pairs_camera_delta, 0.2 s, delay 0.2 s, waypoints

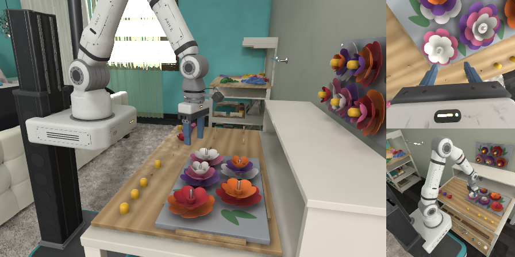R 3 30 765, 0 95 31, -55 26 -80, 64. Base. Camera 1148, 1 -95 -32

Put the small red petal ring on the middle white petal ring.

position x=-11 y=-17 z=+53 rotation rx=+0.7 ry=-4.8 rz=-1.4 | base forward=+0 left=+0 turn_left=+0.0
